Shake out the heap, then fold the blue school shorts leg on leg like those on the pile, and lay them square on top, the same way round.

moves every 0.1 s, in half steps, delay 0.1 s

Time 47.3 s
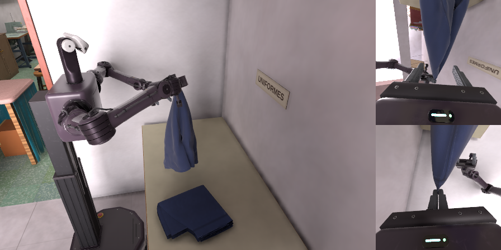C532 R484612535504529596407536493002e424602413 L463656572552505415585500553074e352631652

R490498497503484474500 L499502496501504498500
R490498497501486473500 L499504498
R492498498501486473500 L499504498500502500496
R492496498503484474500 L497502497500504500500
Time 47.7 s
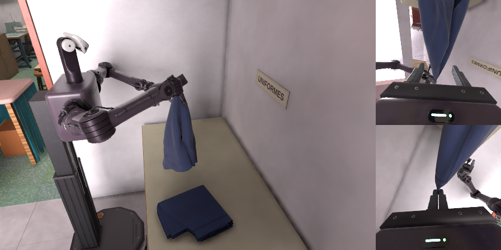C532 R482612535497528596419556482003e424601414 L463657572550505414587500550067e354633652

R490496497503484474500 L499502498500504500500
R490498497501484473500 L499502496500504500500
R490498497501484473500 L499502496500504500497
R490498497503484474500 L499502498500504500500
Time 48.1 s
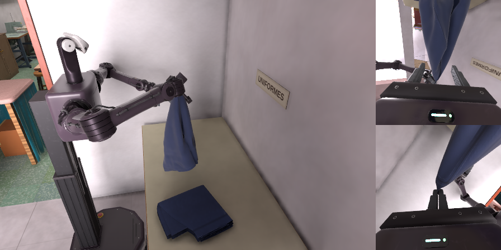C532 R481611535492527596433569474003e425600414 L463658571548505412588500548067e355634652

R490498497504484472500 L499502498500504500500
R492498498502484471500 L499504498
R492498498501486473500 L499504498500504500497
R490498497503486476500 L499502498
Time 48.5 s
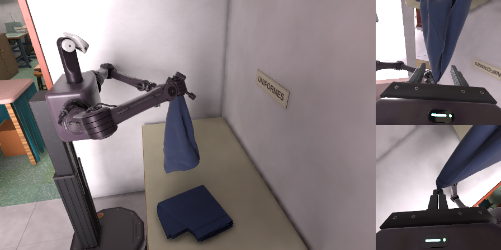C532 R480612535485529595455583468003e426598416 L464659571545505411589500545061e357635652

R492498498502486478500 L499500496500502500500
R493498496501488482500 L499502496500502500500
R495498496502492486500
hold
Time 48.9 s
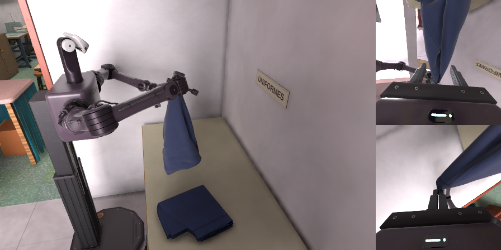C532 R479612535481530593469589465003e426597417 L464660571543505410590500543061e358636652

hold
hold
hold
hold
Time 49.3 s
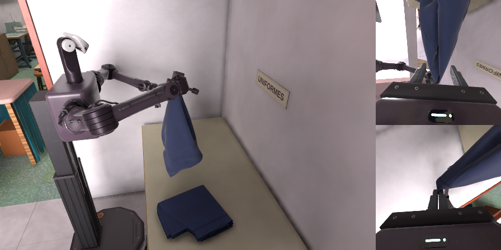C532 R479612535481530593473590465003e426597417 L464660570543505410590500543061e358636652

hold
hold
hold
hold
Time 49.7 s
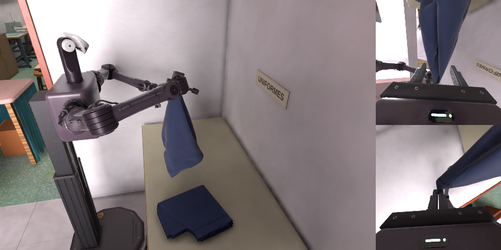C532 R479612535481530593472590465003e426597417 L464660571543505410590500543061e358636652

hold
hold
hold
hold
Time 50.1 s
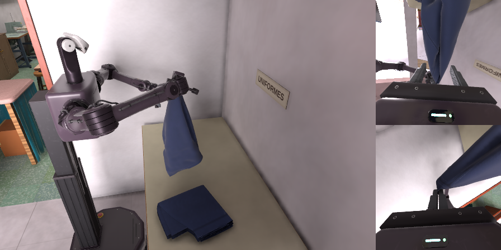C532 R479612535481530593472590465003e426597417 L464660571543505410590500543061e358636652

hold
hold
hold
hold
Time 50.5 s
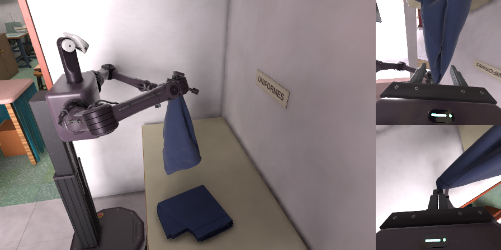C532 R479612535481530593472590465003e426597417 L464660571543505410590500543061e358636652

hold
hold
hold
hold
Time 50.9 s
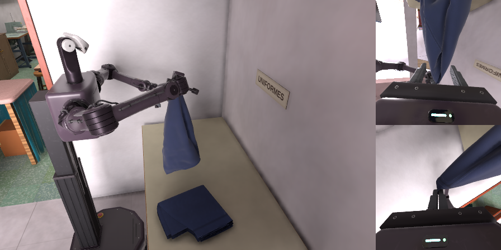C532 R479612535481530593472590465003e426597417 L464660571543505410590500543061e358636652

hold
hold
hold
hold
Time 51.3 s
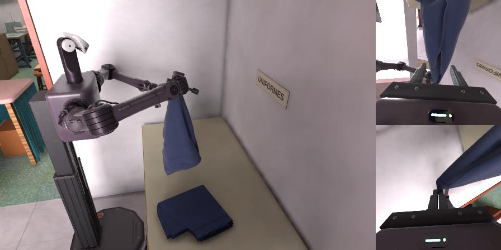C532 R479612535481530593472590465003e426597417 L464660571543505410590500543061e358636652

hold
hold
hold
hold
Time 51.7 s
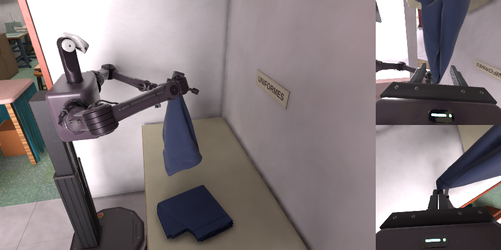C532 R479612535481530593472590465003e426597417 L464660571543505410590500543061e358636652

hold
hold
hold
hold
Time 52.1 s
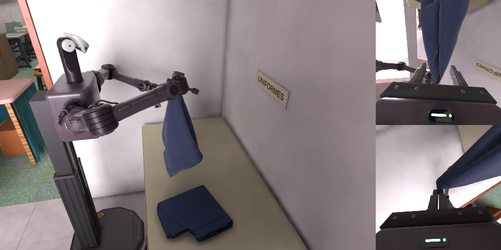C532 R479612535481530593472590465003e426597417 L464660571543505410590500543061e358636652

hold
hold
L498496491501504498500
L500494484502506499497
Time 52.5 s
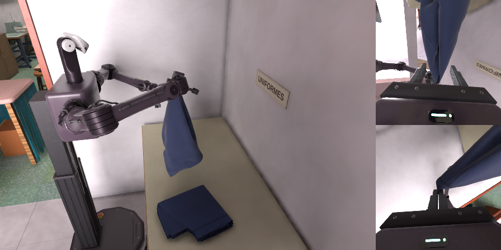C532 R479612535481530593472590465003e426597417 L464660570542505409591500542061e358636652

L505492476502508501500
L504492470500508500500
L503492466500510500500
L506490464500510500500
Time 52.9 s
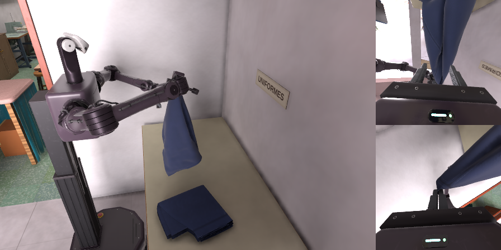C532 R479612535481530593472590465003e426597417 L465659565537505407593500537058e362638651

L506492464500512500500
L504494464500512500500
L504494464500510500500
L504496464502510501497
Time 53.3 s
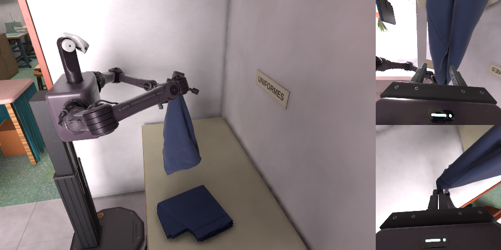C532 R479612535481530593472590465003e426597417 L467657557529505404596500529058e370642650

L502496463502512501497
L502498463500510500500
L505498462500506500500
L505500462e532506488
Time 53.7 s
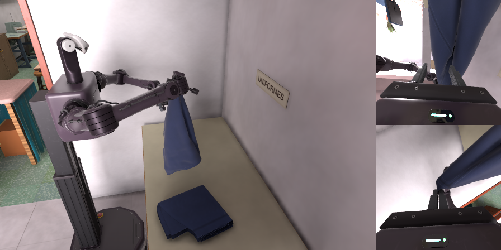C532 R479612534481530593472590465003e426597417 L468657549521505402598500521055e378644647

L505500462e528504489
L505500462
L504502464
R496498499 L503506468
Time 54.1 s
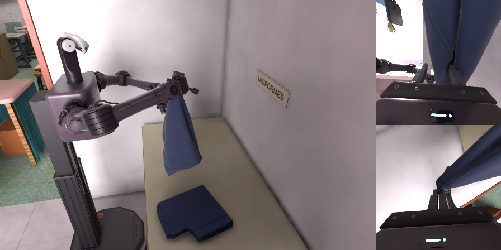C532 R479612534481530593472590465003e426597417 L470657540520506402598500521055e385646644

L503510474
L502516478
L500518485
L497514489
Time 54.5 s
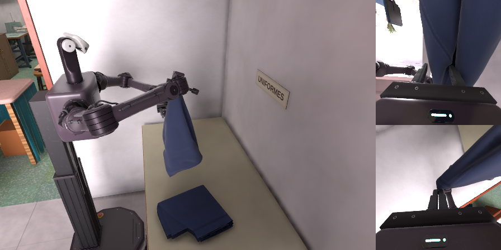C532 R479612534481530593472590465003e426597417 L471660535521506402598500521055e387648642

L497506495
hold
hold
hold
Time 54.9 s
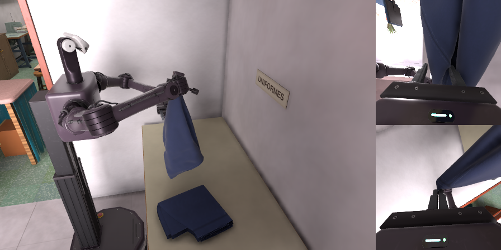C532 R479612534481530593472590465003e426597417 L471662534521506402598500521055e388649642

hold
hold
L498500501
hold
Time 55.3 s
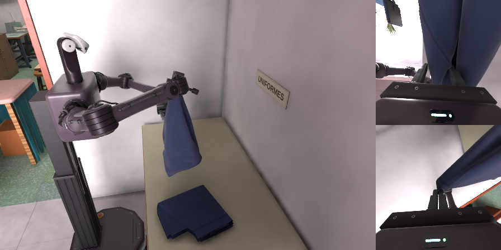C532 R479612534481530593472590465003e426597417 L471662534521506402598500521055e388649642

hold
hold
hold
hold
hold
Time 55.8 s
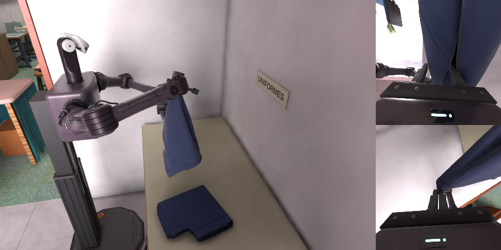C532 R479612534481530593472590465003e426597417 L471662534521506402598500521055e388649642

hold
hold
hold
hold
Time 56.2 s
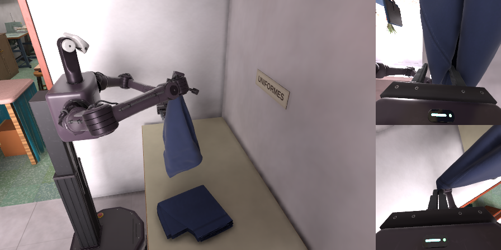C532 R479612534481530593472590465003e426597417 L471662534521506402598500521055e388649642

hold
hold
hold
hold
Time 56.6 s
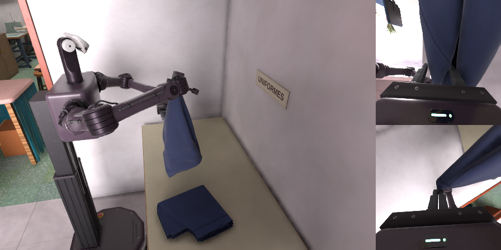C532 R479612534481530593472590465003e426597417 L471662534521506402598500521055e388649642

hold
hold
hold
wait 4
L496498501501500498490
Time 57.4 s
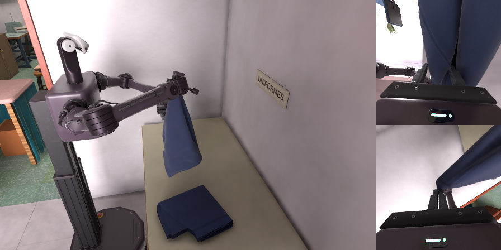C532 R479612534481530593472590465003e426597417 L471662534521506402598500521055e388649642

L496498501501500498490
L498498499500500500490
L498498499
hold
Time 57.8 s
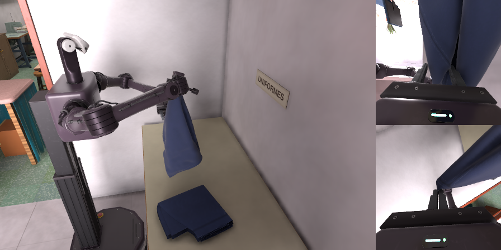C532 R479612534481530593472590465003e426597417 L471662534521506402598500521055e388649642

L496498499500500500490
L496498499500500500490
L498498501500500500490
hold
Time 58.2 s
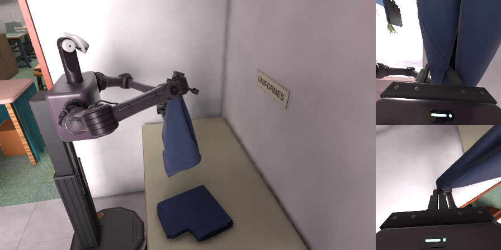C532 R479612534481530593472590465003e426597417 L471662534521506402598500521045e388649642

L498498499500500500490
L496498499500500500490
L496500499500500500490
L496500501500500500490
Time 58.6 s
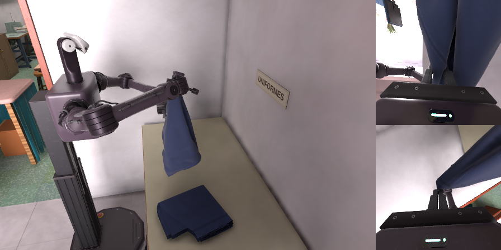C532 R479612534481530593472590465003e426597417 L471662534521506402598500521025e388649642

L498498501500500500490
L498498499501500498490
hold
L496498499500500500493
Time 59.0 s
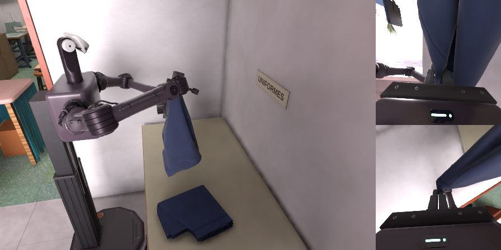C532 R479612534481530593472590465003e426597417 L471662534521506402598499521015e388649642

L496498499500500500493
L498498501500500500492
hold
hold
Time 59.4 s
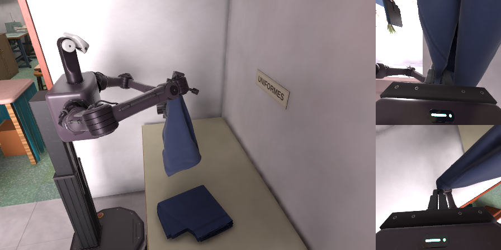C532 R479612534481530593472590465003e426597417 L471662534521506402598500521015e388649642

L496500499500500500495
hold
hold
hold
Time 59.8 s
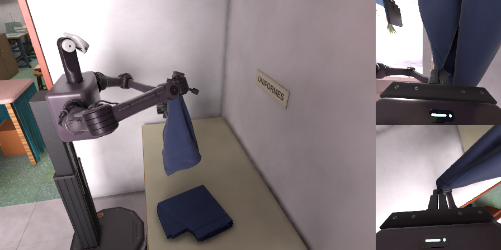C532 R479612534481530593472590465003e426597417 L471662534521506402598500521003e388649642

hold
hold
hold
hold
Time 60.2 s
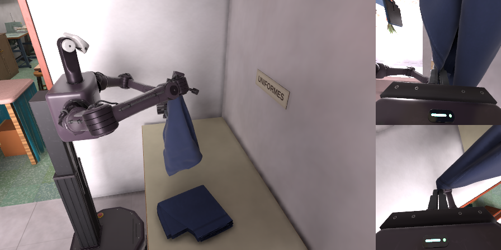C532 R479612534481530593472590465003e426597417 L471662534521506402598500521003e388649642

hold
hold
hold
R496500499 L494488513
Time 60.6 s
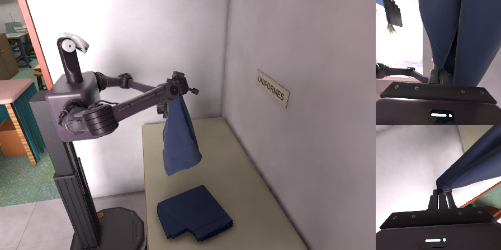C532 R479612534481530593472590465003e426597417 L471662534521506402598500521003e388649642

R496502499 L492478527
R496506501 L489468539
R496510501 L487458546
R496514501 L487450553
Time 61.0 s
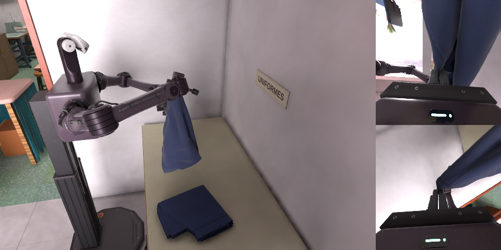C532 R479613534481530593472590465003e426597417 L470658539521506402598500521003e385647644

R496516501 L487448553
R498516499 L489444547
R498518499 L490442543
R498520499 L492444537502496501500
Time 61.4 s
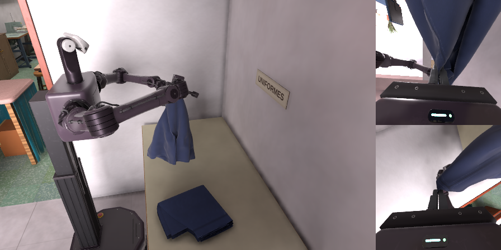C532 R479617535481530593473590465003e427599417 L468645552521506402598500521003e377640648

R496522499 L495444534508490502500
R496522501 L499442533513486506500e483464510
R495522503 L503440532517482507500
R495526503 L506438529519480507500
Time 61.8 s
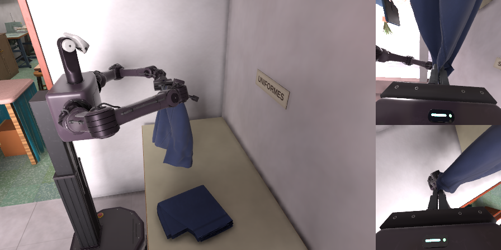C532 R479621535481530593472590465003e427599417 L468635559527512404596501527003e372635650

R497528503 L509440527519480507500
R496528505 L512440524519480505500
R496528505 L513444520517482505500
R497522503 L509454513513486506500
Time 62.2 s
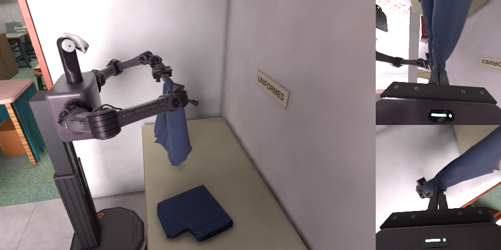C532 R478628537481530593472590465002e429601418 L471620566541529414590500543003e373627651

R498516501 L506464508509490505500
R496508499 L501478504504494501500
hold
hold
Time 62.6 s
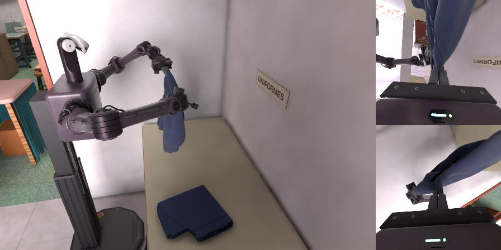C532 R478632537480530593472590465002e429602418 L472615568545535418587500549003e376624650

hold
hold
R499500498498500499540
R498500499498500499540
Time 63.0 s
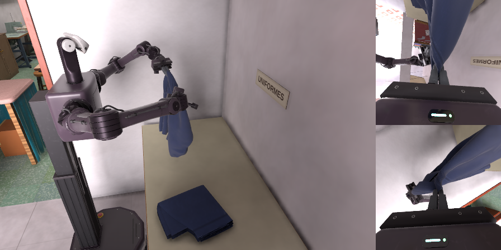C532 R478632537481530593472590465002e429602418 L472615568546535418587500549003e376624650

R496498499500500500540
R497498497500500500540
R497498497501500498530
hold
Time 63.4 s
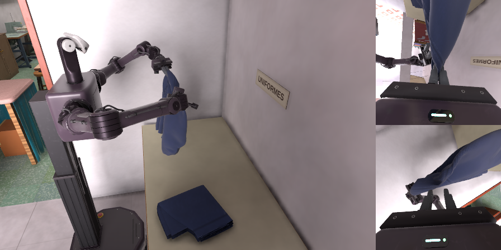C532 R478632537480531593472589465035e429602418 L472615568546535418587500549003e375624650

hold
hold
hold
hold
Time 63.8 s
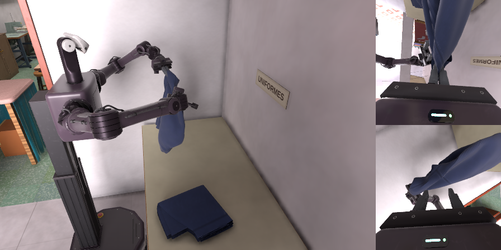C532 R478632537481531593473590465050e429602418 L472615568546535418587500549003e375624650

R496498499
hold
hold
hold
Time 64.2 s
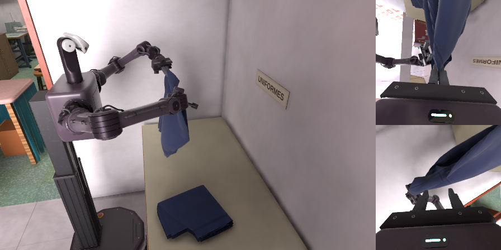C532 R478632537481531593473590465050e429602418 L472615568546535418587500549003e375624650

hold
hold
hold
hold
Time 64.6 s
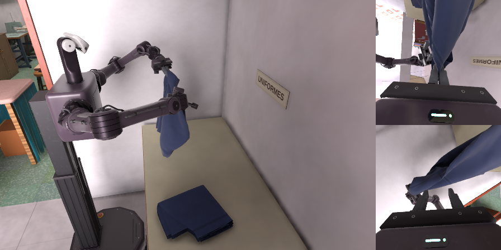C532 R478632537481531593473590465050e429602418 L472615568546535418587500549003e375625650

hold
hold
hold
hold
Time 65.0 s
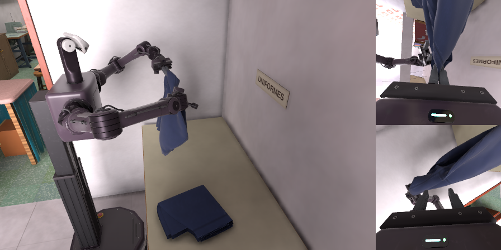C532 R478632537481531593473590465050e429602418 L472615568546535418587500549003e375624650

hold
hold
hold
hold
